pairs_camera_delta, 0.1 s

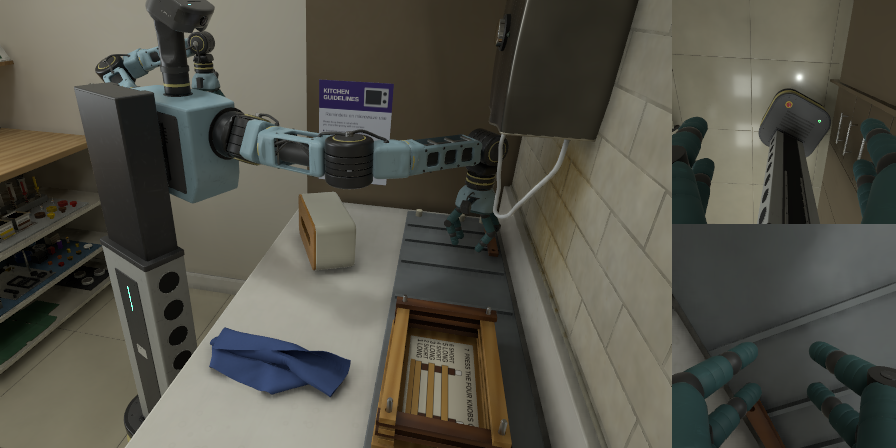R 308 37 1026, -2 89 45, -84 -26 48, 38, tips 18 -27 131, 19 27 131, -19 27 131, -19 -27 131. L -422 -363 1474, -2 90 44, 98 10 -14, 112, tips 19 66 131, 19 -66 131, -19 -66 131, -19 66 131. Base. Camera 563, 2 -89 -45

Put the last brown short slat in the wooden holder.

R: position x=+8 y=-6 z=+16 rotation rx=-0.1 ry=-2.1 rz=-1.5 grip=+7 thumb thumb_x=+0 thumb_y=-4 thumb_z=+0 index index_x=+0 index_y=+4 index_z=+0 middle middle_x=+0 middle_y=+4 middle_z=+0 ring ring_x=+0 ring_y=-4 ring_z=+0 | L: position x=+0 y=+0 z=+0 rotation rx=-0.1 ry=+0.0 rz=+0.0 | base forward=+0 left=+0 turn_left=+0.0
